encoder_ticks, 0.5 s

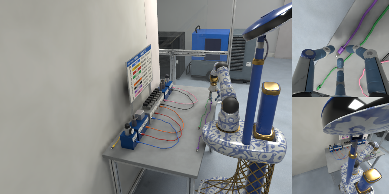R joints 72 57 -2 69 2 55 -78, 230 -556 875, -1 1 -100, 100 7 -1, 33, tips 0 -24 146, 21 12 147, -21 12 147. Torso joints 571. Base. Camera 26 1469 1928, 36 -82 -45, -93 -37 -7
2864,2692,2023,2836,2071,2673,1159,33,0,-24,146,21,12,147,-21,12,147,571,0,0,2048

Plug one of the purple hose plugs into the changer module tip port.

2855,2757,2025,2773,2072,2670,1171,33,0,-24,146,21,13,146,-21,12,147,571,0,0,2048
